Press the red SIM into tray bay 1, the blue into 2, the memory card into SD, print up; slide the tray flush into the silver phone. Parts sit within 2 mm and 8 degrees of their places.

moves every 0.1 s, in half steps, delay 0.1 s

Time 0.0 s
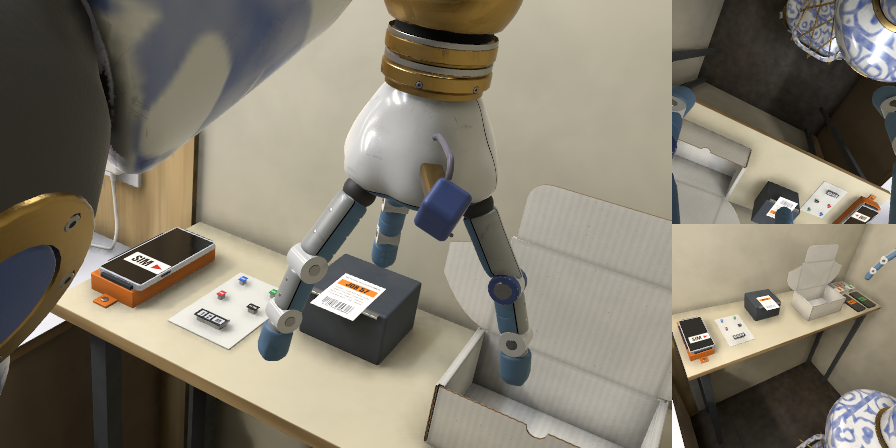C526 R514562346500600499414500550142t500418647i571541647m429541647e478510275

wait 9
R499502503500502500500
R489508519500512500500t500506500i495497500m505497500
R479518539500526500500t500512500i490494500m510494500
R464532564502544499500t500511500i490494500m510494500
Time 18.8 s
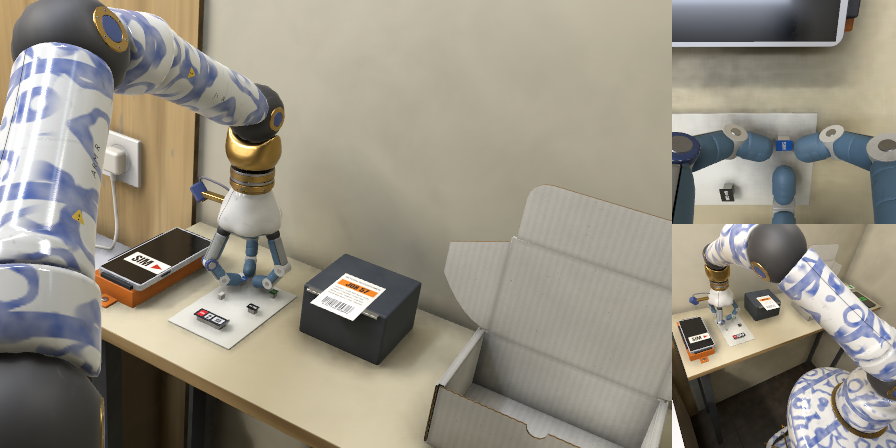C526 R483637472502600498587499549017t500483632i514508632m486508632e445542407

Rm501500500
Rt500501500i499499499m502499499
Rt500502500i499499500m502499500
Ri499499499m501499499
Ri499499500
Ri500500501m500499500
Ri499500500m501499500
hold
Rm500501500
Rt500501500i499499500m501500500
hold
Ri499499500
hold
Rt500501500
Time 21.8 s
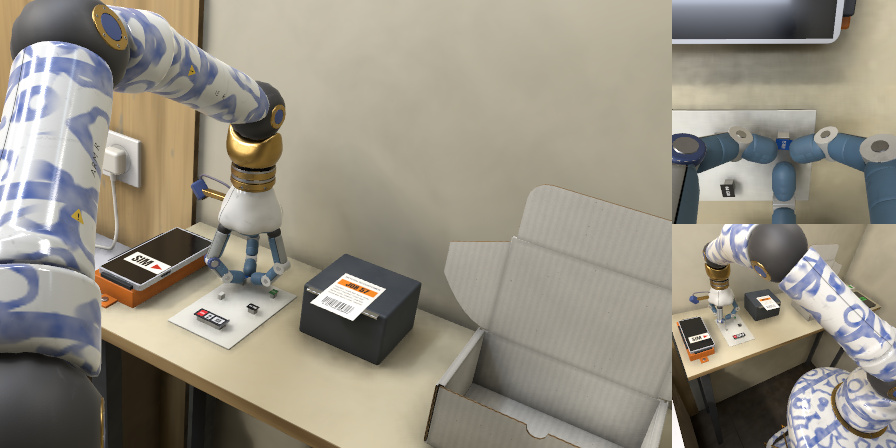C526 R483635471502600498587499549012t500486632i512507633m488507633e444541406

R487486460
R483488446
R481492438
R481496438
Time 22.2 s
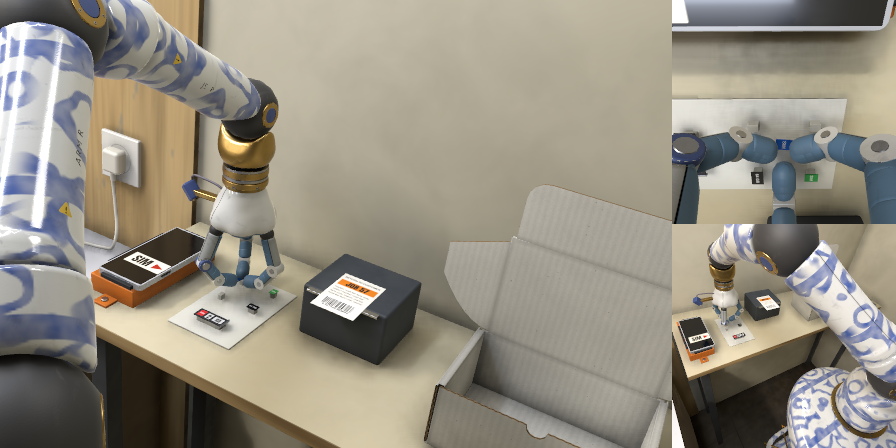C526 R480633462503600499587499549012t500486632i512507633m488507633e440533400

R479500439
R480502441
R485504452
R491506467
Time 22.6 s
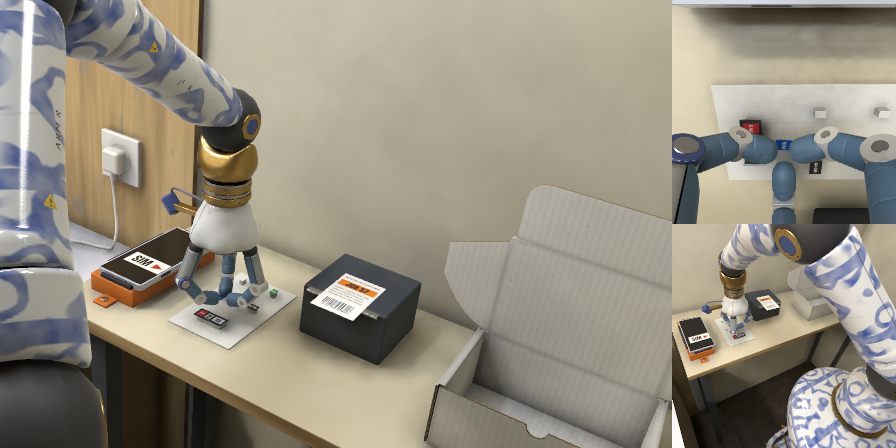C526 R476633449503600499587498549012t500486632i512507633m488507633e437526392

R494506483
hold
hold
hold
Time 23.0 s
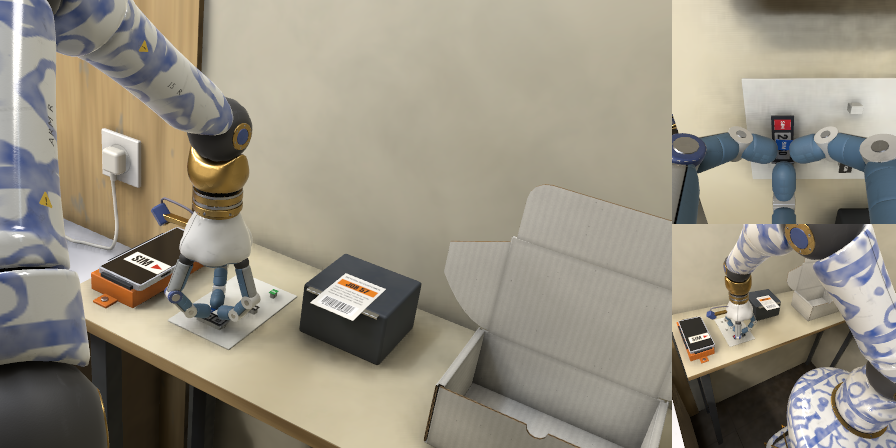C526 R475634446503600498587499549012t500486632i512507633m488507633e437525391

hold
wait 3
R499502498500492500500
R497504499500484500500
R500504500
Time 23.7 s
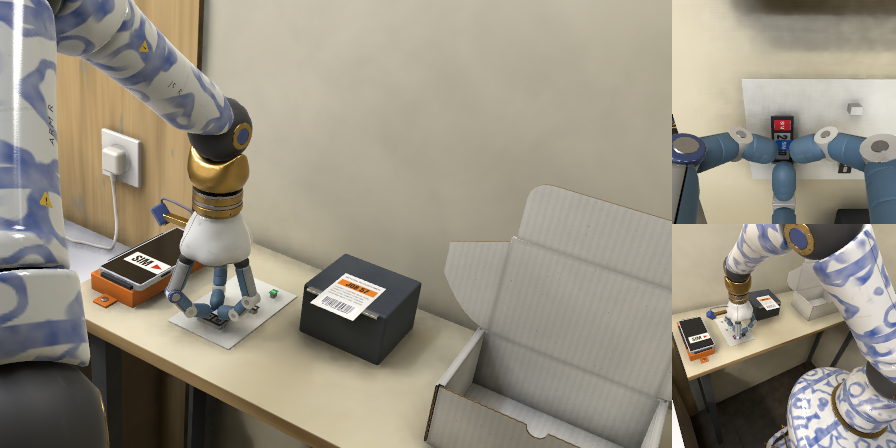C526 R475634446503600498585499553012t500486632i512507633m488507633e437525391

R500504500500496500500
hold
hold
hold
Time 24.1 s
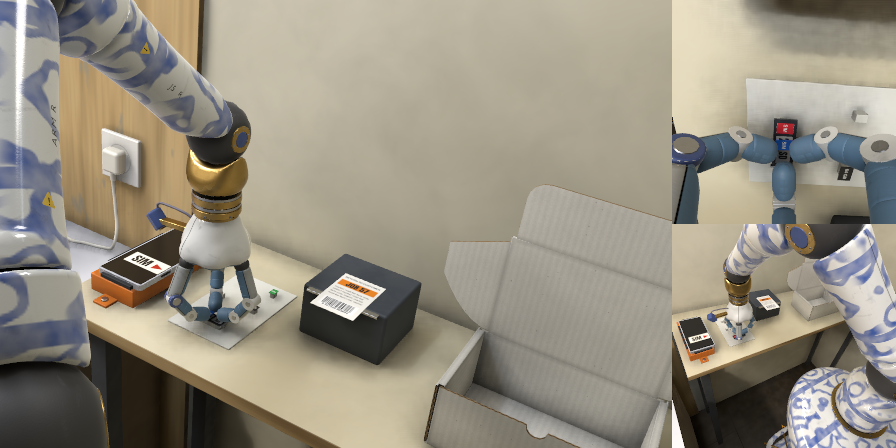C526 R474635446503600498583499556012t500486632i512507633m488507633e438525391

hold
hold
hold
hold
R500502500
R500504500
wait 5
R502500499t500495500i505503500m495503500
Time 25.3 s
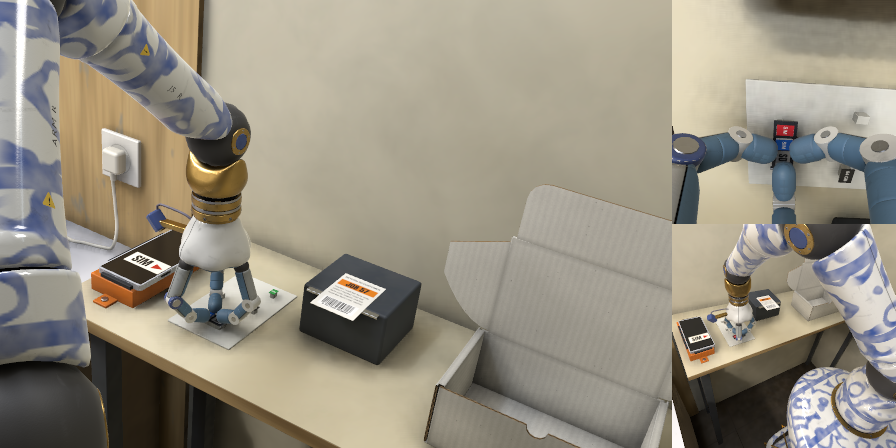C526 R474636446503600498583499556012t500486632i512507633m488507633e438525392

Rt500491500i509505500m491505500
R504498498t500492500
R502496499
R496496502499502498500e487504500
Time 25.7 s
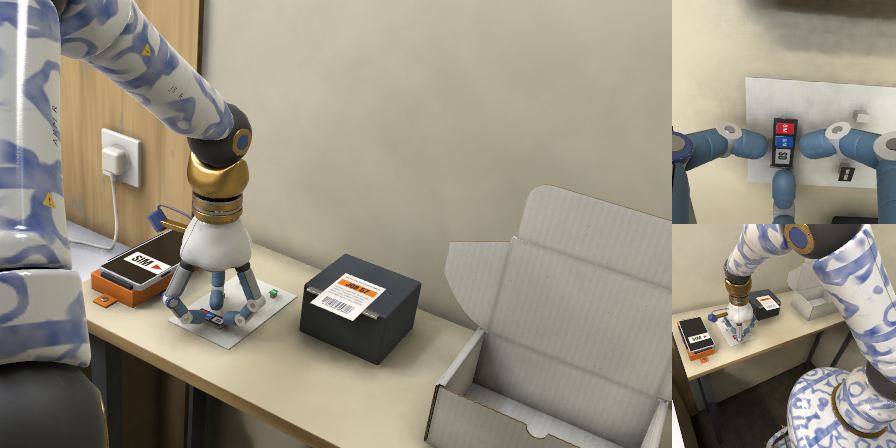C526 R475635446503600498583499556030t500477632i520511633m480511633e438525391

R488496508498504496500
R479498512497506495500
R476500514497508495500
R477502511497508495500
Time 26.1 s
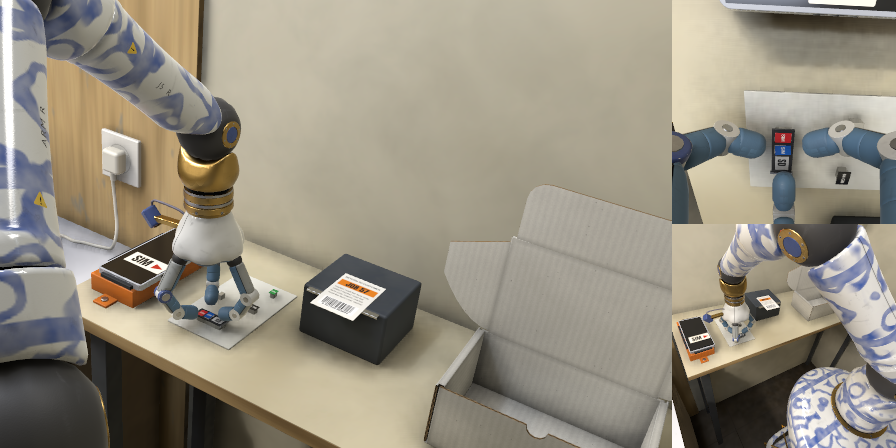C526 R471635448506600496585497552032t500477632i521512633m479512633e433527392

R482502509498506496500
R491502504
hold
hold
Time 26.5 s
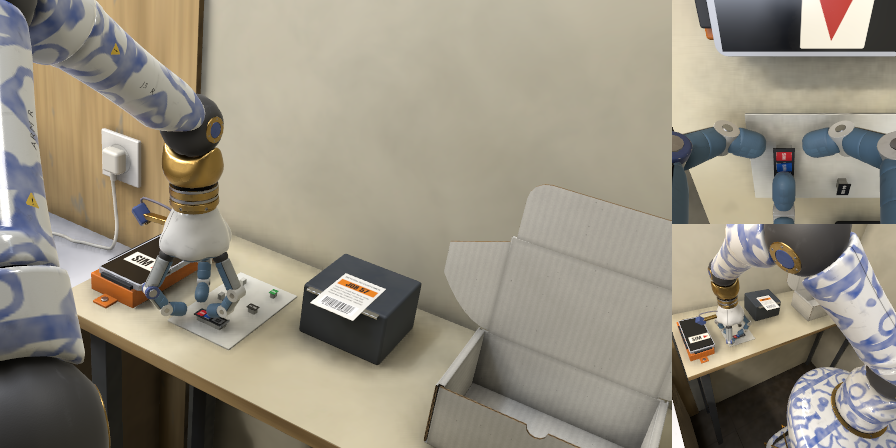C526 R469635449507600495587496550032t500477632i521512633m479512633e431529393

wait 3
R500502500
R500504500
hold
R500502500
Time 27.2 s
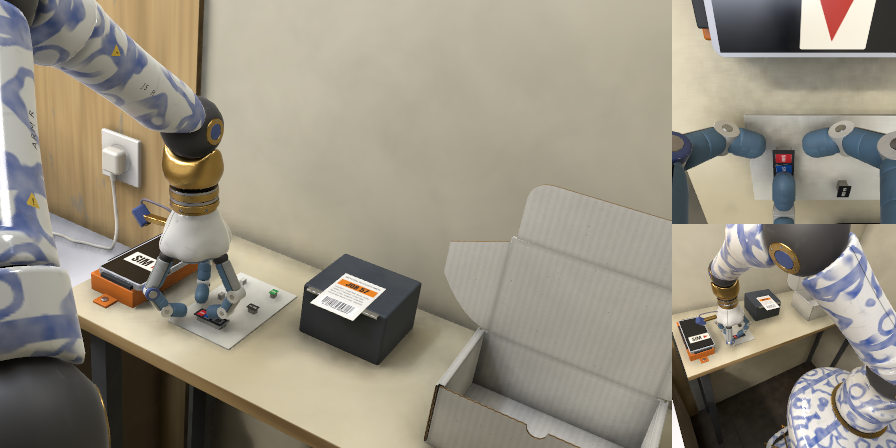C526 R469636449507600495587496550032t500477632i521512633m479512633e431529393

R500502500500506500500
R501500502500514500500
R501500502500514500500
hold
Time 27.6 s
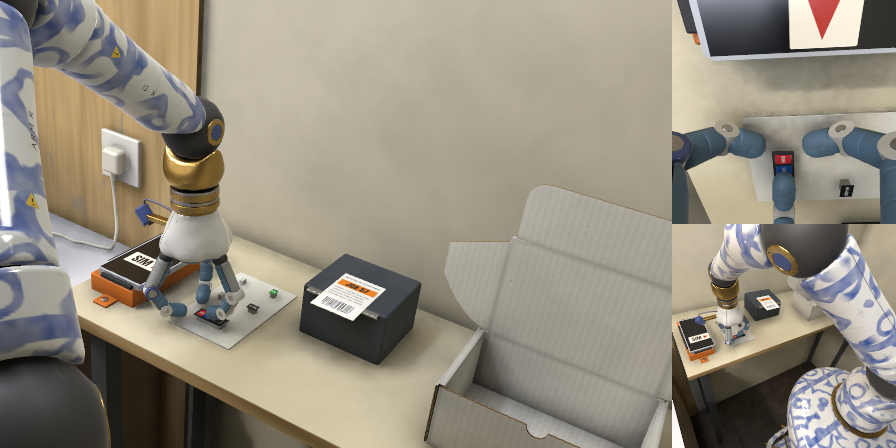C526 R469636450507600495590496543031t500477632i521512633m480512632e431530393

hold
hold
hold
R500502500
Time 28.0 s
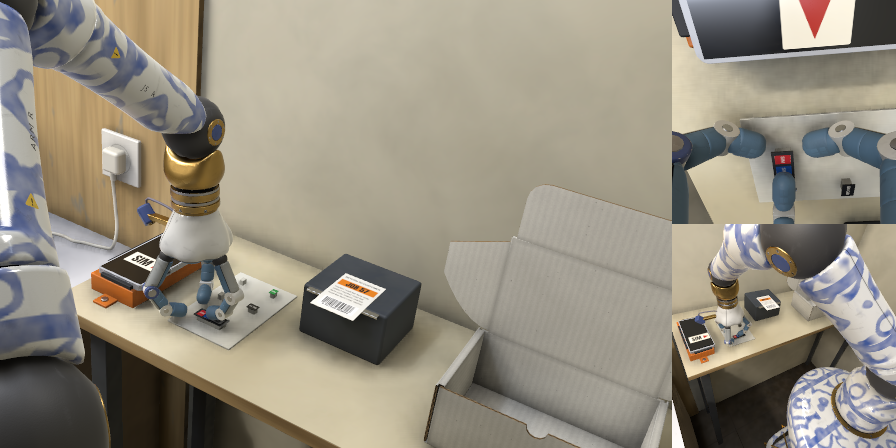C526 R469636450507600495590496543031t500477632i521512633m480512632e431530393

hold
R500504500
hold
hold
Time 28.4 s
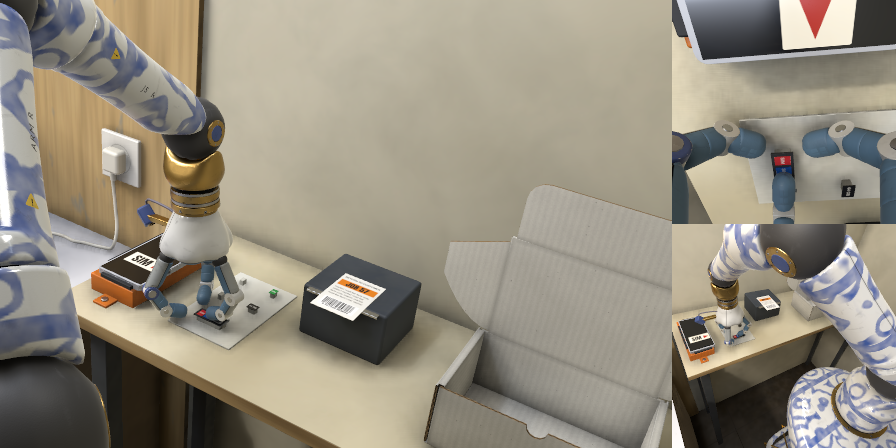C526 R469637450507600495590496543031t500477632i521512633m480512632e431530394

Rm499501502
hold
R500504500
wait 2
Rm499501503
R500502500
hold
R500502500500502500500
R502500499500504500500
Rm498502503
R502502499501504502500
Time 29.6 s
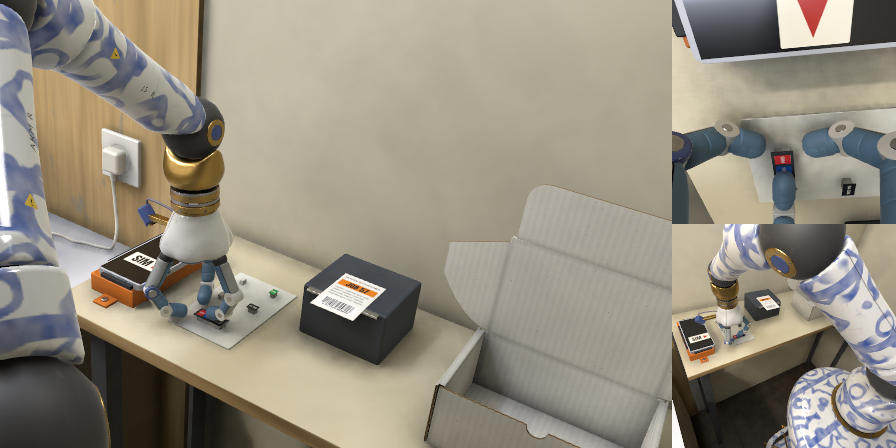C526 R469636449507600494591496541031t500477632i521512633m480511633e430530393

hold
R502500499500502500500m497502502
hold
hold
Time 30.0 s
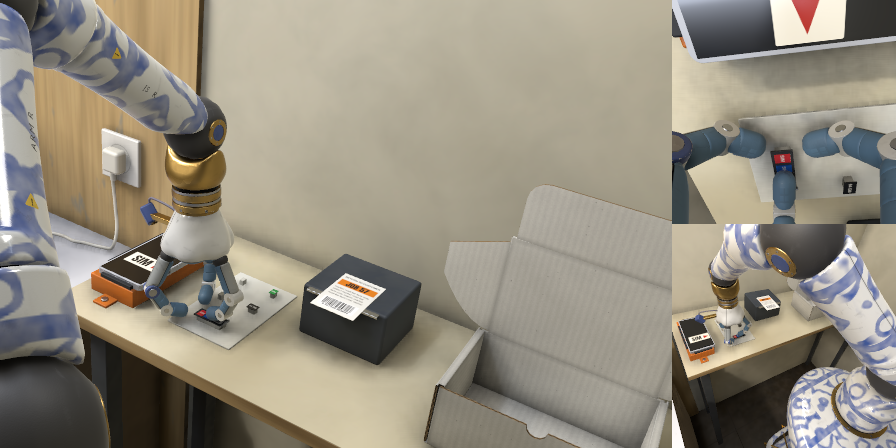C526 R470636449507600494592496540031t500477632i521512633m480512634e431530394

Rm498501501
hold
hold
Rm499501500
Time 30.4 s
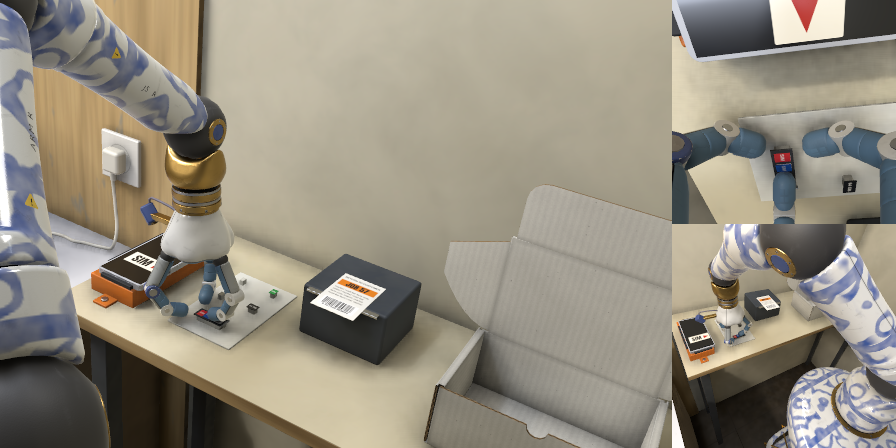C526 R470636449507600494592496540032t500477632i521512633m479513634e431530393

Rm499500500
hold
R500498500
R500496500
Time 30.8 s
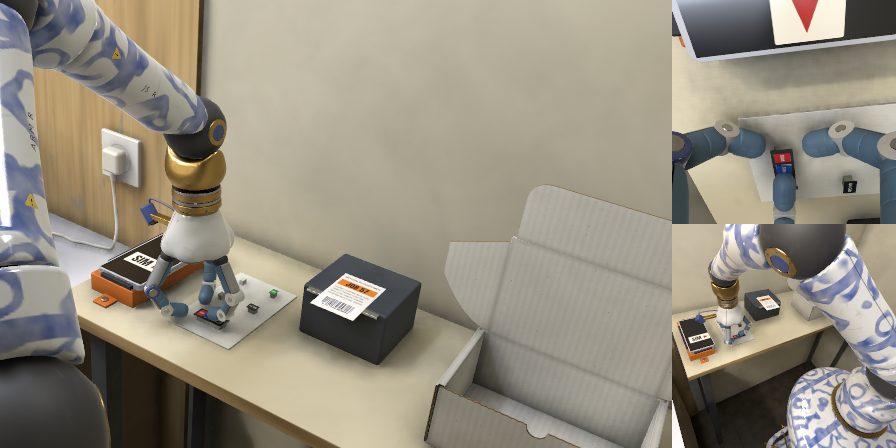C526 R470636449507600494592496540032t500477632i521512633m479512633e431530393

R498496501m500499500
R499498503m501499499
R499500503
hold
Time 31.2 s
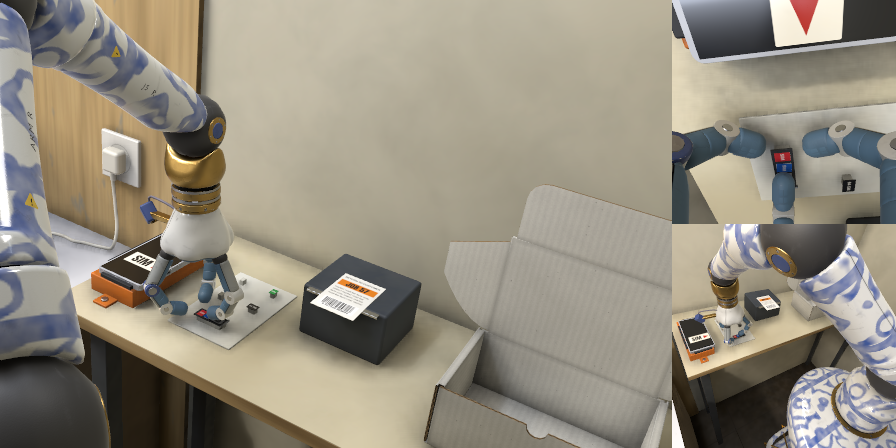C526 R469636450507600495592496540032t500477632i521512633m479512633e431530393

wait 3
R497502499
hold
hold
R502500499500496500500
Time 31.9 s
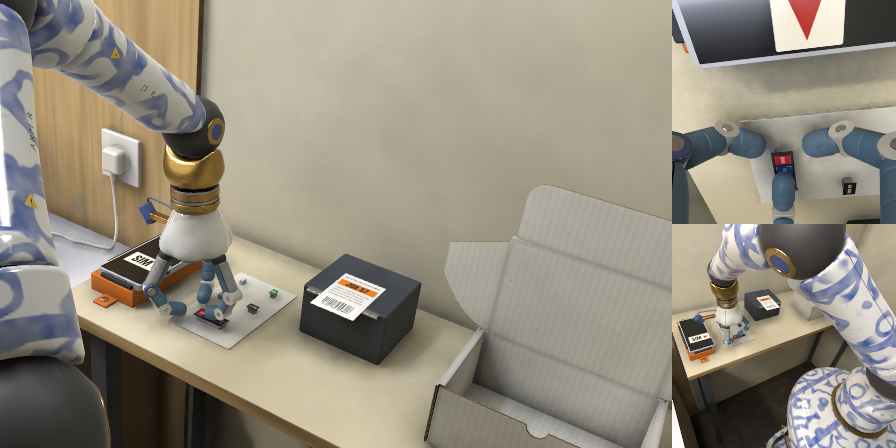C526 R469636450507600495592496540032t500477632i521512633m479512632e430530393

R501500497500488500500
R499500498500484500500
R499500498500482500500
R499500498500488500500
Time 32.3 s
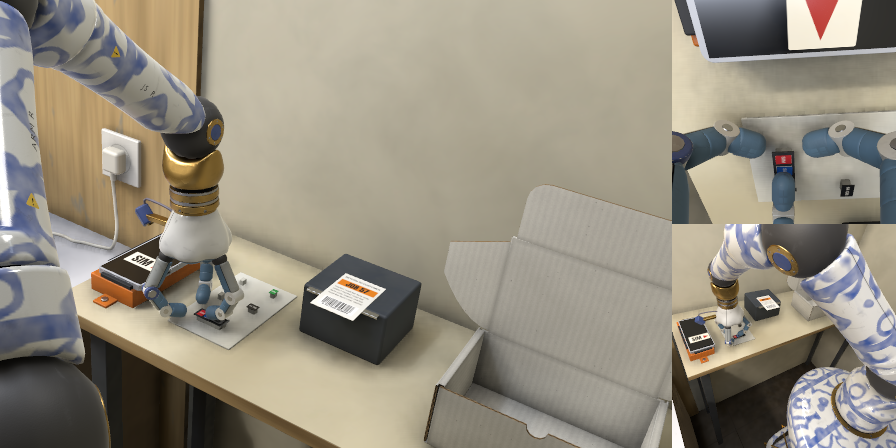C526 R469636449507600495588496547032t500477632i521512633m479511632e431529393

R499500498500494500500
hold
Rm500501501
hold
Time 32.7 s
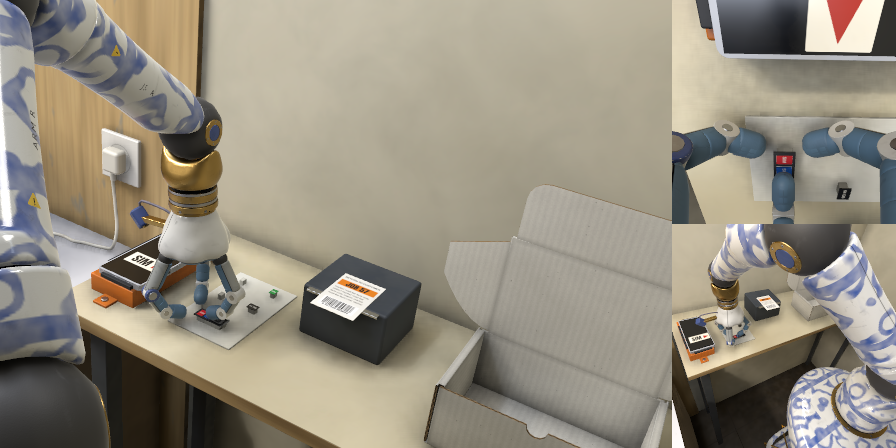C526 R469636449508600495586496551031t500477632i521512633m479511632e431529393

hold
hold
R500502500
R500502500500504500500
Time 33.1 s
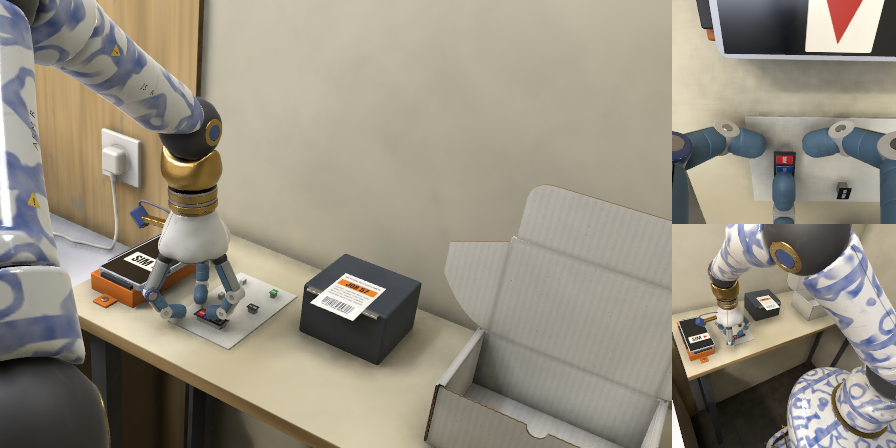C526 R469636449508600495586496551031t500477632i521512633m479512633e431529393

R500504500
hold
hold
R500504500
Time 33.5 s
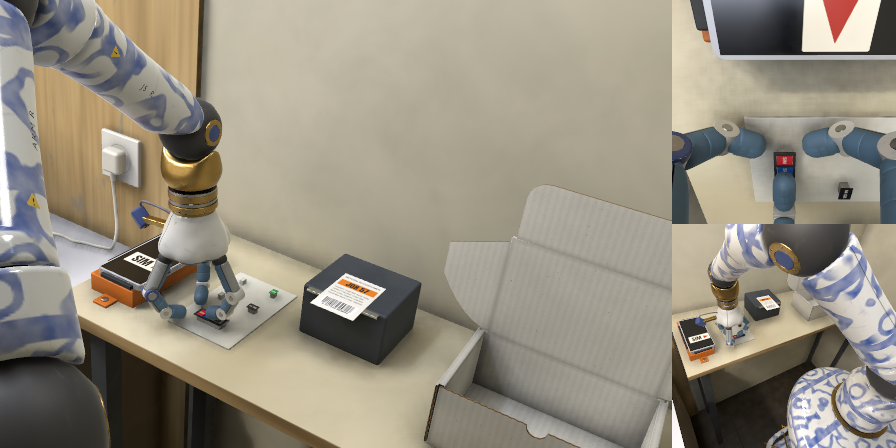C526 R469636449508600495587496550031t500477632i521512633m480512632e431529393

hold
hold
R500504500
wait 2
R500496500t500504500i496498499m502499501
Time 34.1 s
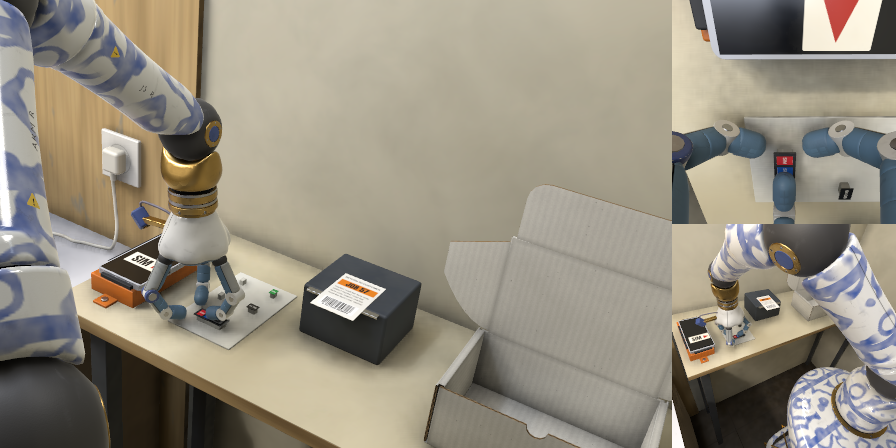C526 R469637449508600495587496550031t500477632i521512633m480512632e431529393

R500488500500498500500t500505500i495497500m503498501
R501486502500484500500m504498500
R503488501501464502500t500503500i496498500m504497500
R508490503499442503500t500501499i497498498m503498498
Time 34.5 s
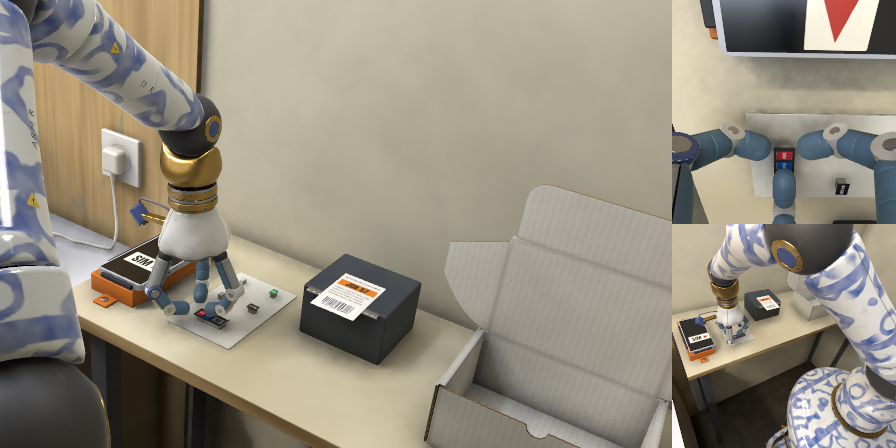C526 R469635449508600496582496557022t500481632i516509633m483510633e433527391

R513490505498424501500t500507496i489494493m511494493
R514490506498416501500t500499500i499499499m501499499
R516492506498414501500t500504498i493496496m506496497
R516494506498416501500t500498503i505503504m496502504e531486496
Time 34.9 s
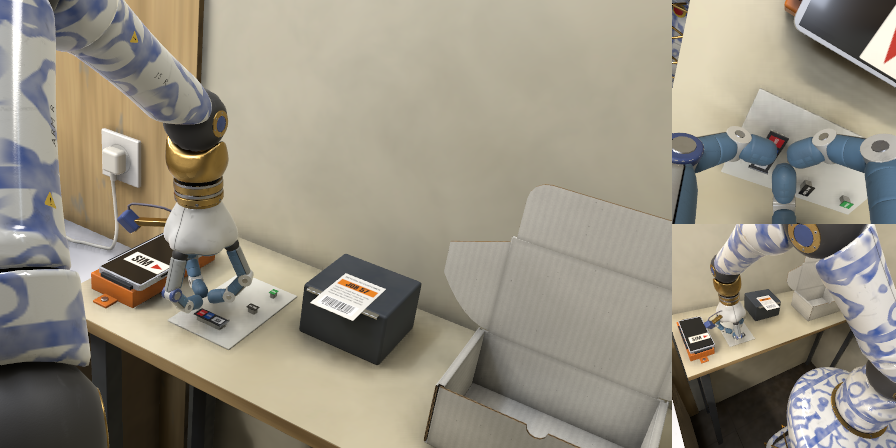C526 R471633450508600499541497591011t500484631i510506629m489506629e440523390

R516494506498416501500t500499502
R516496506498414501500
R519498507498414501500
R519498507498414501500
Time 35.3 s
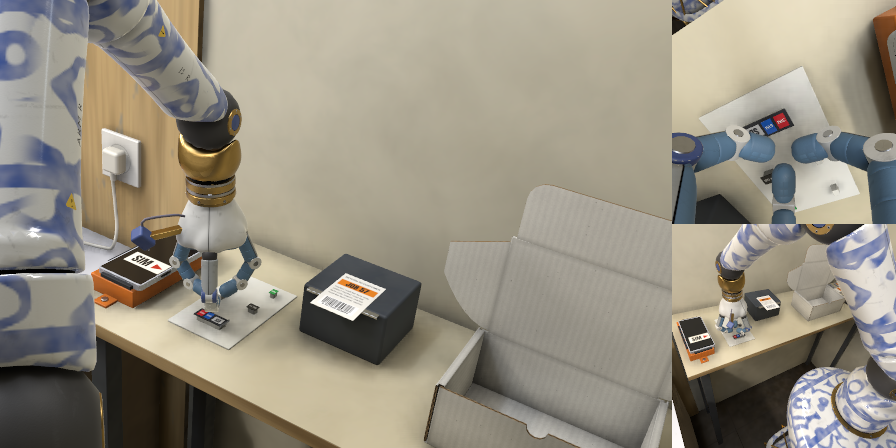C526 R475632452506600503479499598016t500484632i514508633m486508632e448520389

R517498507498416501500
R517498507500416500500
R517498507500414500500
R517498507498414501500e536502500
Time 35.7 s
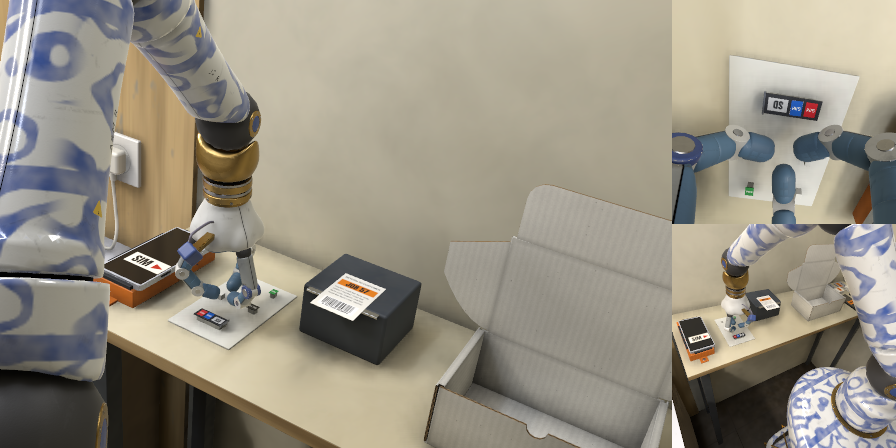C526 R478632453503600505426499567017t500483633i514508633m486508633e457519389

R517500507498414501500e533506504
R517502507498414501500
R519502507498416501500
R519504507498416501500
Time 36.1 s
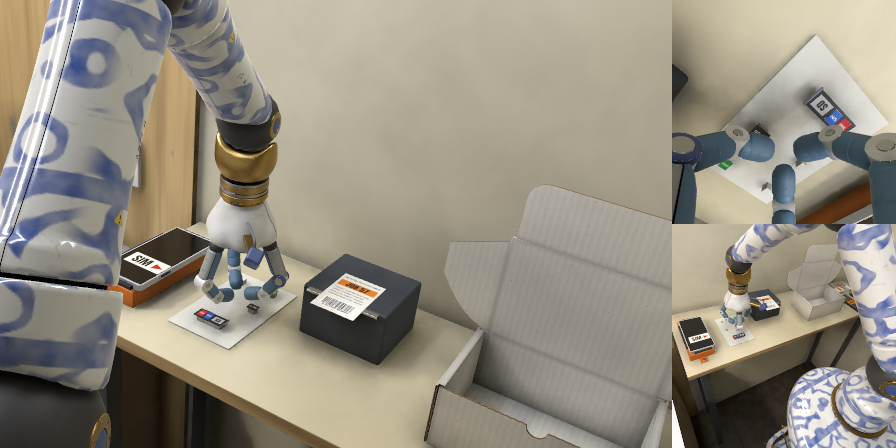C526 R482632455499600504401499510017t500483633i514508633m486508633e465521390

R514506506498416501500
R511506504498430501500
R506506504500450500500
R503504501500474500500
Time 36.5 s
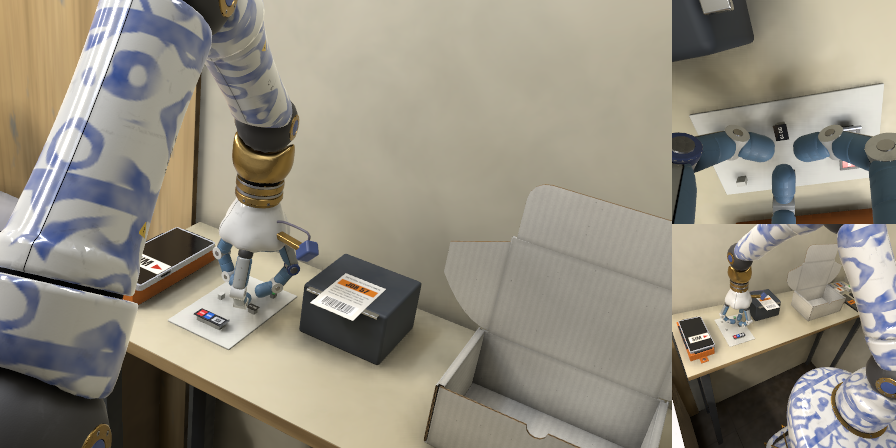C526 R484633456497600502410498457017t500483633i514508633m486508633e471523391

hold
hold
R497510499500500500500
R496520500500498500500
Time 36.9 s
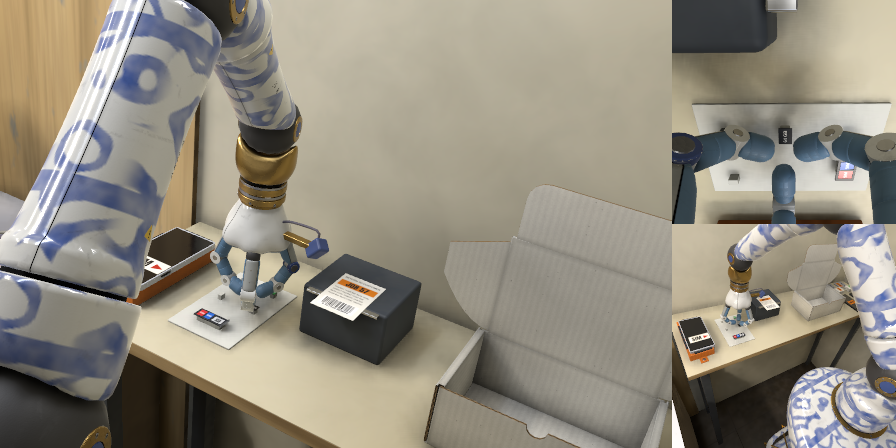C526 R485634456497600501413498451017t500483633i514508633m486508633e472523391

R497520499
R499512498
hold
hold
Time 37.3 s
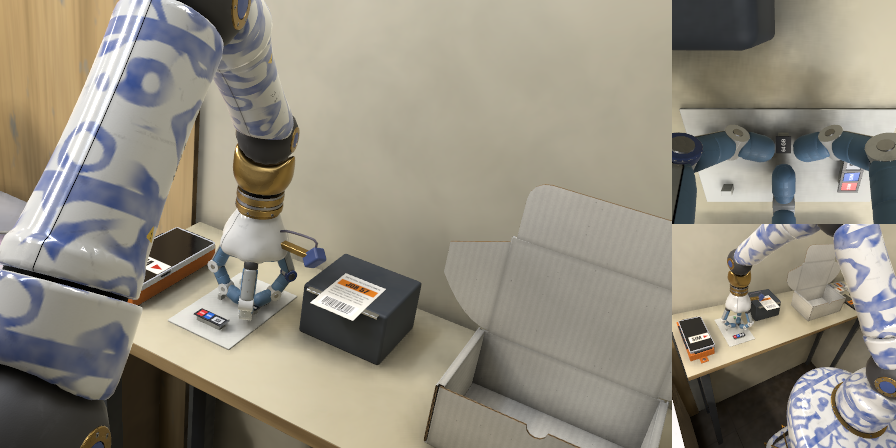C526 R484637456497600501414498450017t500483633i514508633m486508633e472524393

hold
R500498500
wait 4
Rt500501500i499499500m501500500
Rt500502499i498499499m502499499
Rt500502500i498499500m502499500
Ri498499499m501499499
Rt500501500m501499499
Rm501500500
Ri499499500m501500500
hold
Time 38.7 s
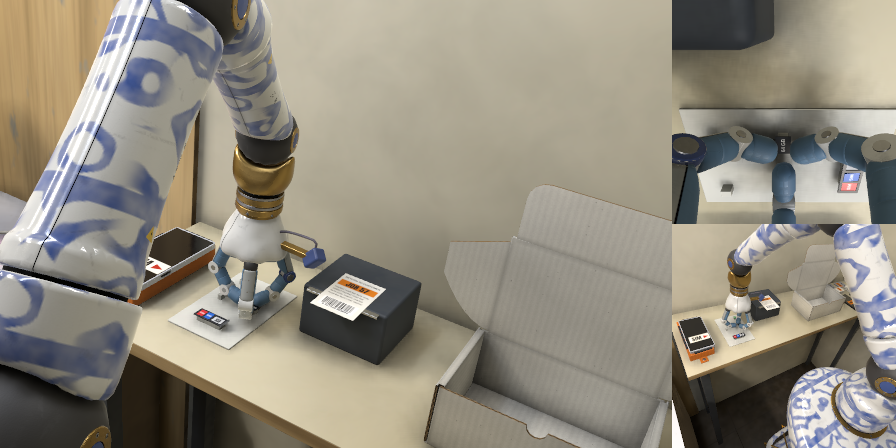C526 R484637456497600501413498450010t500486632i511506632m489506632e472524393

hold
Rt500501500m501499500
hold
Rt500499500m499500500
Rt500500501i500500501m499500501
hold
Rt500501500
hold
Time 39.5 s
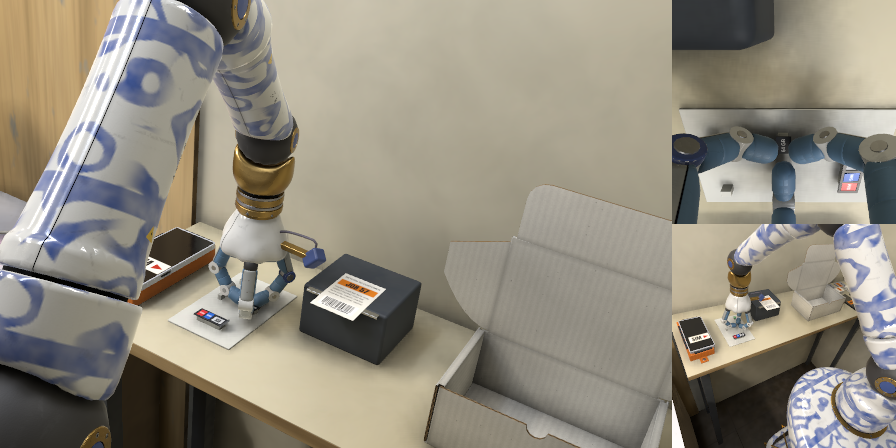C526 R484637456497600501413498450011t500486633i511506633m488506633e472524393

hold
hold
R500498500
R500496500i500501500
R500494500
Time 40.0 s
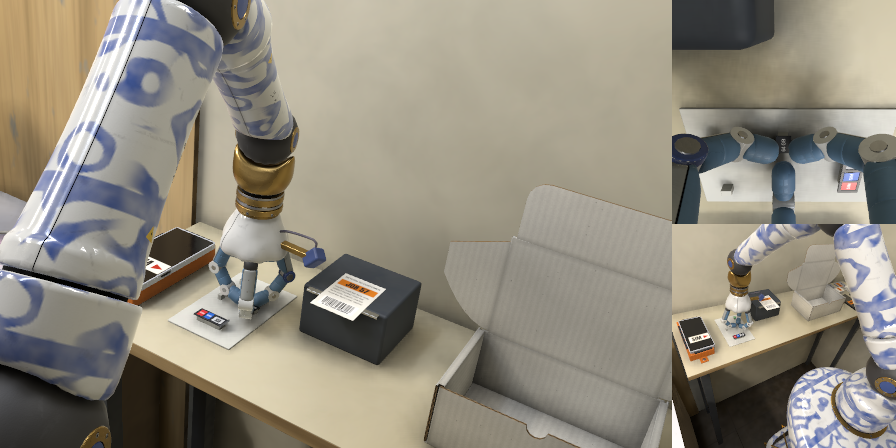C526 R484637456497600501413498450011t500487633i511506633m488506633e472524392

R499492498
R492488493
R482484482i500499500
R466484467e475474476
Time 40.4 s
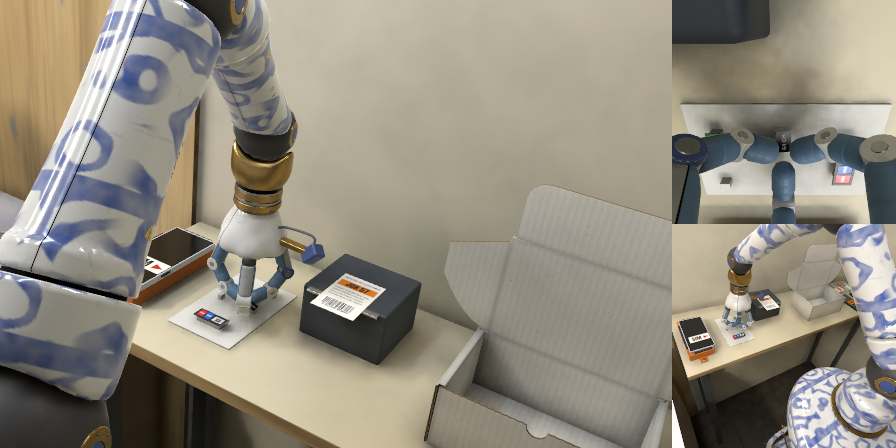C526 R482634454497600501414498450011t500487633i511507633m488506633e471522390

R455490457
R457500461
R471506472
R486506485
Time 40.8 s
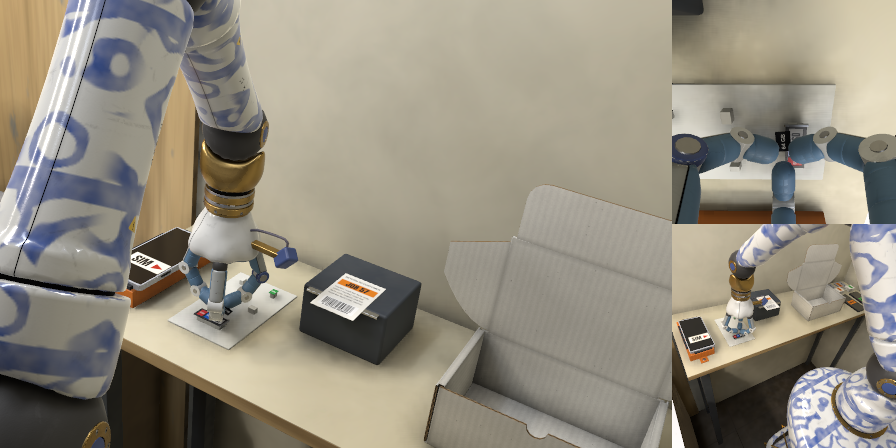C526 R474634447497600502413498450011t500487633i511506633m488506633e466517385

R496502495
hold
hold
R499504503500508500500
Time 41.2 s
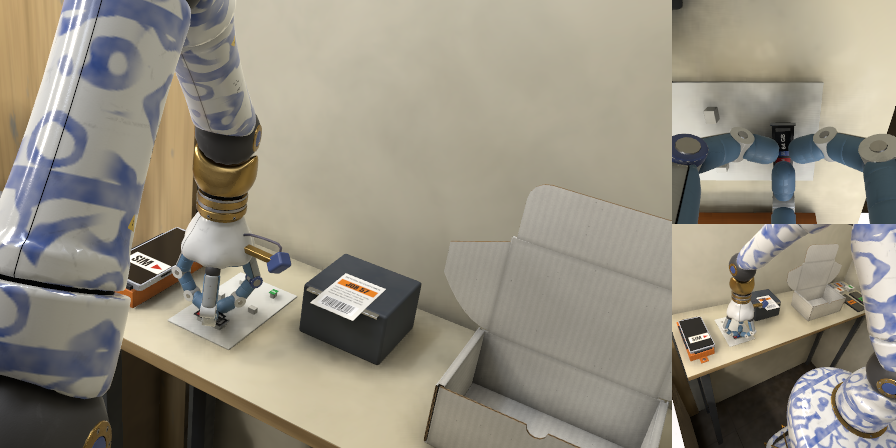C526 R474634446497600501413498450011t500487633i511506633m488506633e466517385

R497506504500514500500
R497506504
R498504501500504500500
R500502500
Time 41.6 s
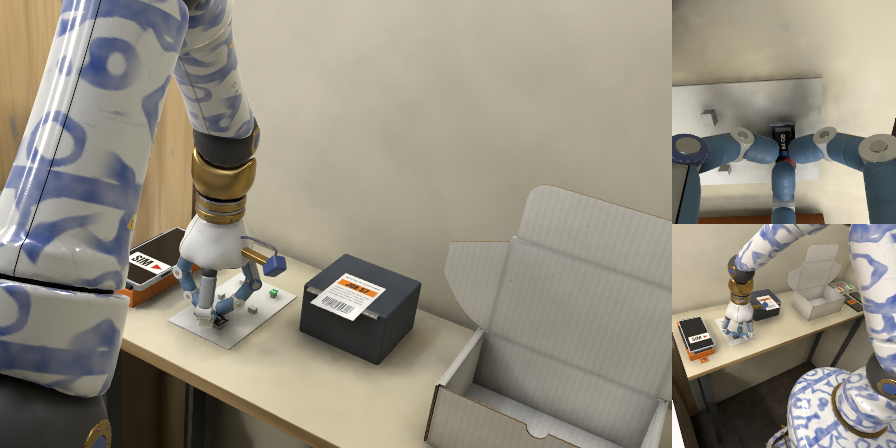C526 R473635447497600502410498456011t500487633i511506633m488506633e465518386

hold
hold
R500502500
hold
hold
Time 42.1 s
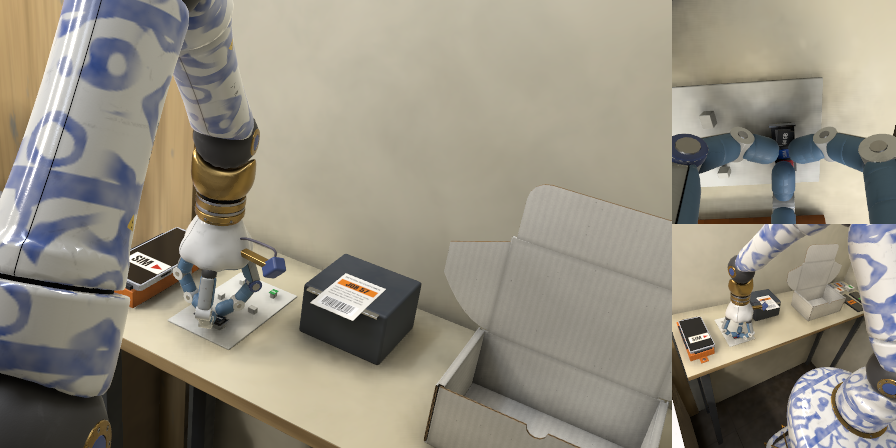C526 R473636447497600502410498456011t500487633i511506633m488506633e465518387

R500500500
hold
hold
R500494500
R500488500
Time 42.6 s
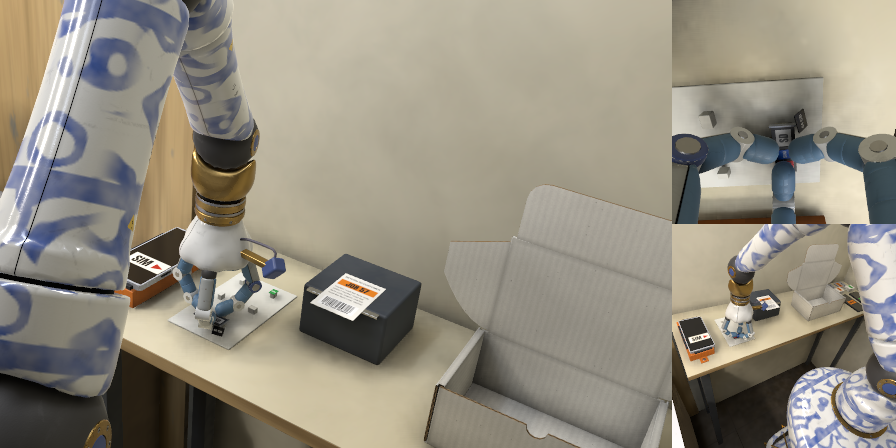C526 R473635447497600502410498456011t500487633i511506633m488506633e465518386

R500474500
R501466497499498498500t500497500i502502500m498502500
R505470493497492493500t500492500i507504500m493504500
R513482485491484486500t500487500i512507500m489507500
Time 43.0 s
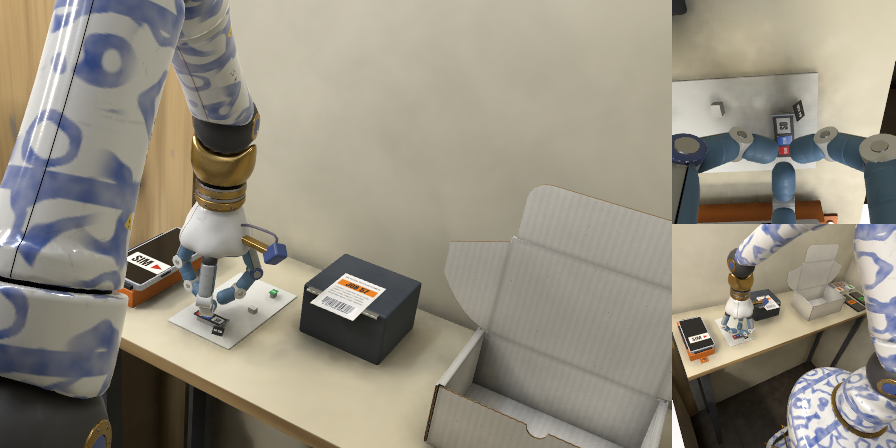C526 R474630446499600501411499454017t500483633i514508633m486508633e464516384

R522492476486476476500t500484501i515508501m486508501
R527498469485468469500t500485505i515509506m485509506
R525504473487470473500t500490505
R519510480490478480500t500495504
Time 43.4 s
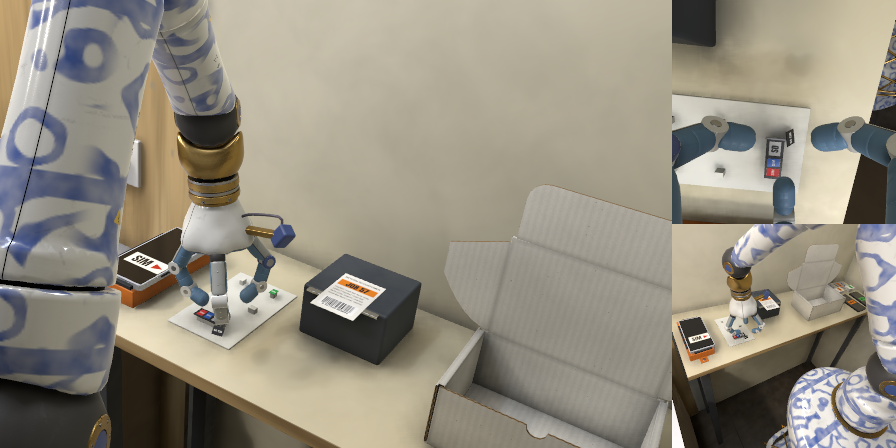C526 R479629441517598493423509437055t500465637i530518638m469518637e460515383

R511508490494490487500m498501502
R503502496497496495500
hold
hold
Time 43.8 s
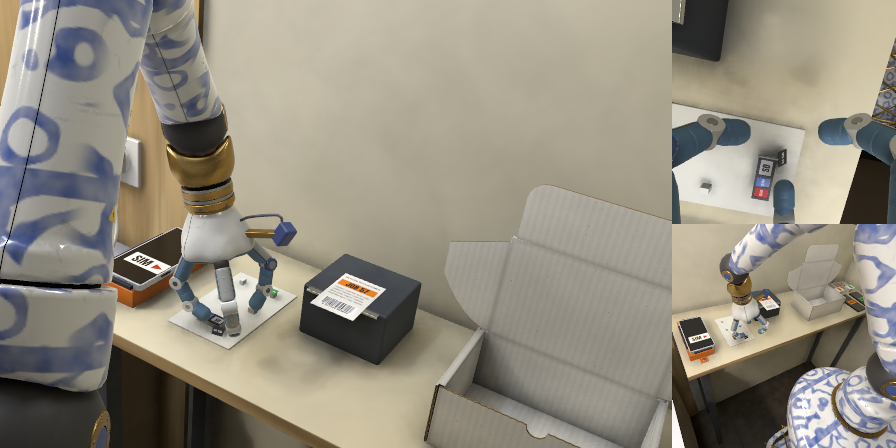C526 R481630439523597492427511433058t500464639i532519639m467519639e459516384

R500514500t500499501
R499526498
R499524498t500499500
R500514500
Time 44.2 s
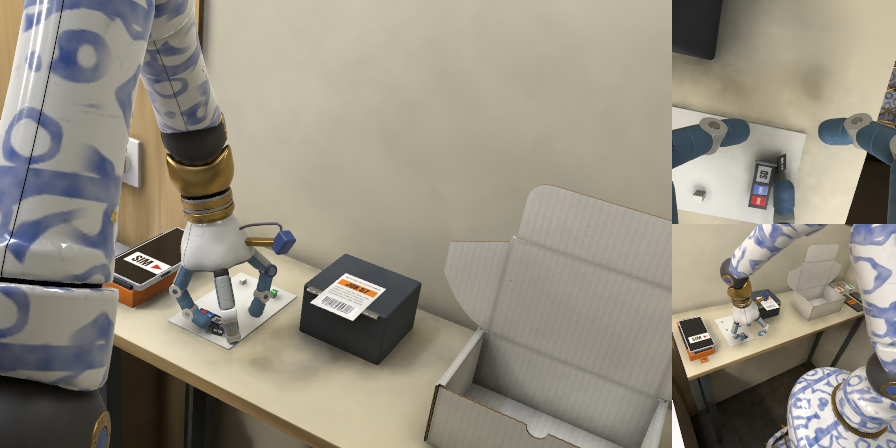C526 R481634439523597491427511433059t500463639i532519639m467519639e459517386

R500506500
hold
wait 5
R502500499
R505500497
